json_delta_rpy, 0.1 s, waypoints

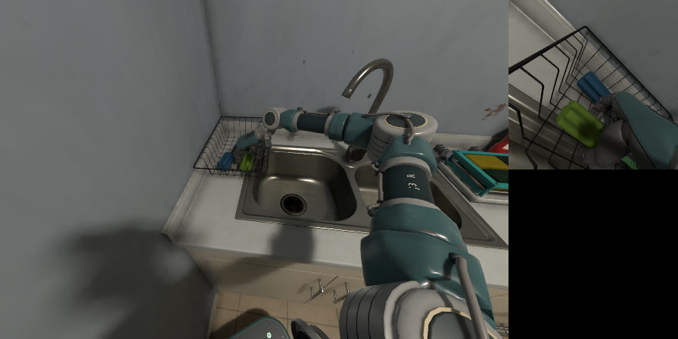R 625 -237 884, 8 -5 -100, 57 83 0, 55, tips 15 12 124, 24 81 125, 6 82 125, -10 41 65, -21 39 59. Base. Head -25 44. Camera 128 -39 1347, 65 -30 -70, -42 -91 0

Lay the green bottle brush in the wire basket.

{"arm": {"position": {"x": 0.0, "y": 0.0, "z": 69.9}, "grip": 0.56, "thumb": {"thumb_x": 0.0, "thumb_y": 0.4, "thumb_z": 0.0}, "index": {"index_x": -0.3, "index_y": 0.5, "index_z": 0.0}, "middle": {"middle_x": 0.4, "middle_y": 0.3, "middle_z": 0.0}, "ring": {"ring_x": 0.0, "ring_y": 0.0, "ring_z": 0.4}, "little": {"little_x": -0.2, "little_y": 0.1, "little_z": 1.0}}, "base": {"forward": -0.3, "left": -0.6, "turn_left": 0.0}, "head": {"pan": 0.2, "tilt": -0.4}}
